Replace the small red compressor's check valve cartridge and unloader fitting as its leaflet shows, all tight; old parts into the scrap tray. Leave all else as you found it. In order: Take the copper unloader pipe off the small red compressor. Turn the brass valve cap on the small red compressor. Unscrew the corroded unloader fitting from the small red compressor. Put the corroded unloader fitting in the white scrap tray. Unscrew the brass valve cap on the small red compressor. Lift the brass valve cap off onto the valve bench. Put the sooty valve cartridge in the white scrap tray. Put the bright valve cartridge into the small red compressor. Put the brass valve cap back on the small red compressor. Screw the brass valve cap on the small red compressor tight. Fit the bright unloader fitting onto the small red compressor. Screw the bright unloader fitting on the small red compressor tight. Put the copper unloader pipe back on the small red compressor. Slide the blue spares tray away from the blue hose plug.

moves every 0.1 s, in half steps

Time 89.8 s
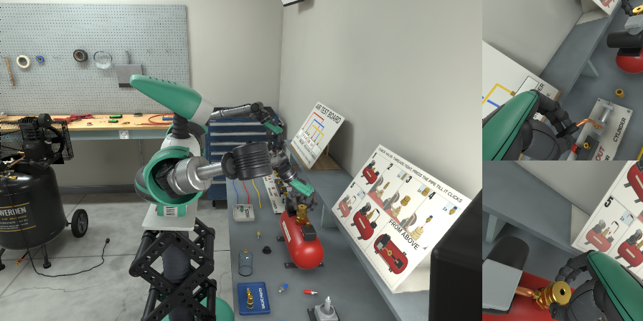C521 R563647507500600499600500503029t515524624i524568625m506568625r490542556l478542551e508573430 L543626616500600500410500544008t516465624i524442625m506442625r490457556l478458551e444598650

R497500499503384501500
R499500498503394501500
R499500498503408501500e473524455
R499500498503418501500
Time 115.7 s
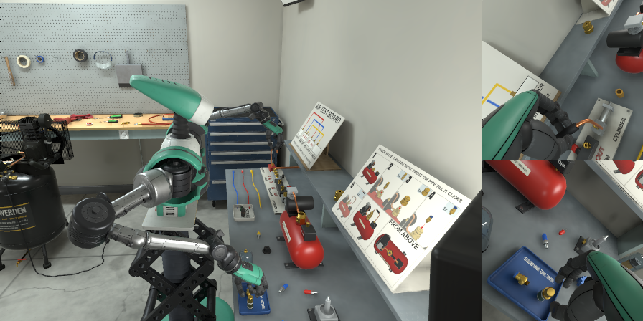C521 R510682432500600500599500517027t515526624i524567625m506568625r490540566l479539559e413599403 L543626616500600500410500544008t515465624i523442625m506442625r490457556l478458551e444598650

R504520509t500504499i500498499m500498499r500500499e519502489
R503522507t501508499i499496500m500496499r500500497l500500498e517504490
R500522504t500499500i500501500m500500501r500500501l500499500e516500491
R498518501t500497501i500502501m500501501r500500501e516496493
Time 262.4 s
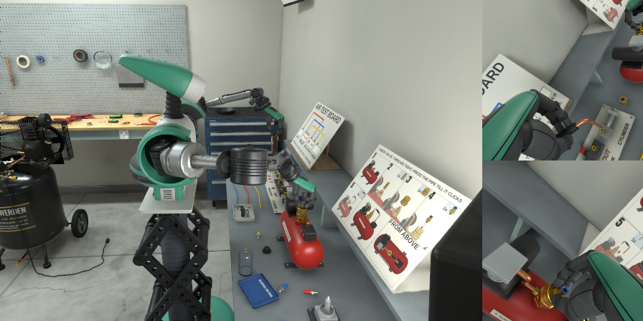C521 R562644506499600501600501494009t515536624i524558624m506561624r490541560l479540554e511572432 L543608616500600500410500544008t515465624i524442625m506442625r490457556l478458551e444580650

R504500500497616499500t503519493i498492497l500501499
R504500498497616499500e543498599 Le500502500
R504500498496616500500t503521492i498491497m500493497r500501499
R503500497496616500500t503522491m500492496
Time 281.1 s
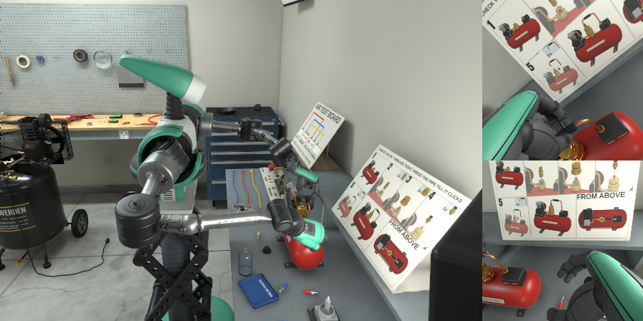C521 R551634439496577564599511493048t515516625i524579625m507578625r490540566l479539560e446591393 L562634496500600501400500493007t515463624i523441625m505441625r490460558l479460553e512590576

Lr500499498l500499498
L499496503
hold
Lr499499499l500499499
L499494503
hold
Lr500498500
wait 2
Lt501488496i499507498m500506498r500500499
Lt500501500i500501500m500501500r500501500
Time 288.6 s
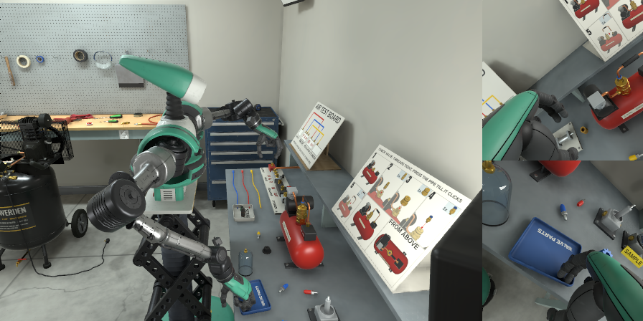C521 R498693431479598498597521510048t515515625i524579625m506578625r490540566l479539560e434582394 L530609545499600501400500492047t515484624i523422626m507422626r490460566l479461560e494580625

R509476505
R513464505
R520456504
R528448503
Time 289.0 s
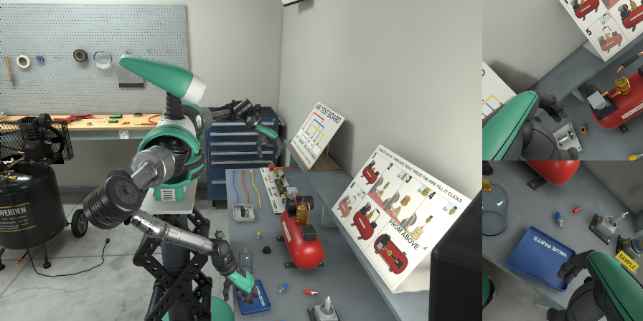C521 R501687432480598498597520510048t515515625i524579625m506578625r490540566l479539560e432580394 L530609545499600501400500492047t515484624i523422626m507422626r490460566l479461560e494580625

R536444501e495492502
R543440498e496496502
R547440496e503500501
R548444496e508500499
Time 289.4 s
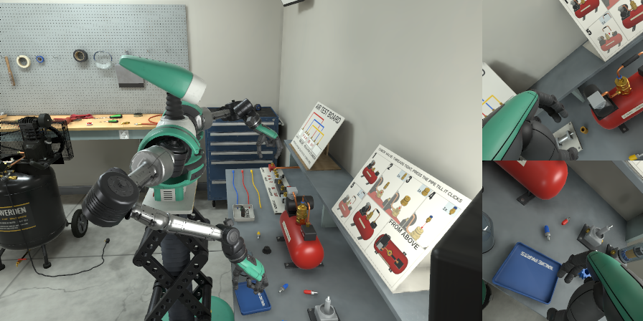C521 R509675431479598498597521509048t515515625i524579625m506578625r490540566l479539560e432578395 L530609545500600501400500492047t515484624i523422626m507422626r490460566l479461560e494580625

R544450495e510502498
R533462496
R521474497
R510488498
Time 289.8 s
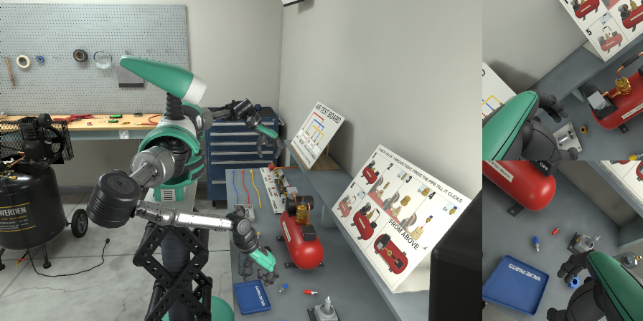C521 R516667431479598498597521510048t515515625i524579625m506578625r490540566l479539560e433579394 L530609545500600501400500492047t515484624i523422626m507422626r490460566l479461560e494580625

hold
hold
hold
hold
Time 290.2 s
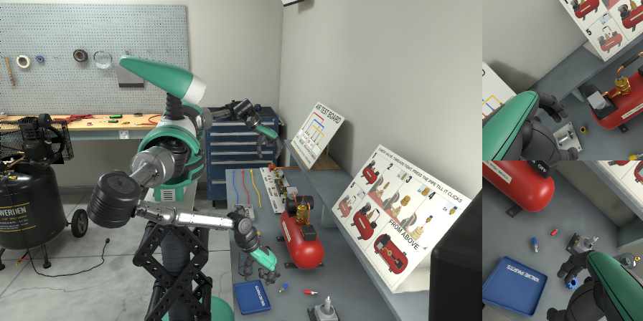C521 R516666431479598498597521510048t515515625i524579625m506578625r490540566l479539560e434579394 L530609545499600501400500492047t515484624i523422626m507422626r490460566l479461560e494580625

hold
hold
hold
hold
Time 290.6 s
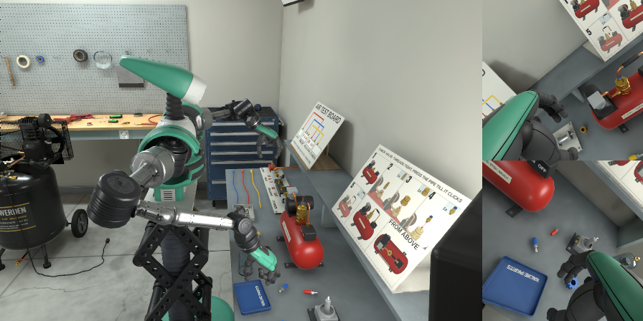C521 R516666431479598498597521510048t515515625i524579625m506578625r490540566l479539560e433579394 L530609545499600501400500492047t515484624i523422626m507422626r490460566l479461560e494580625

done
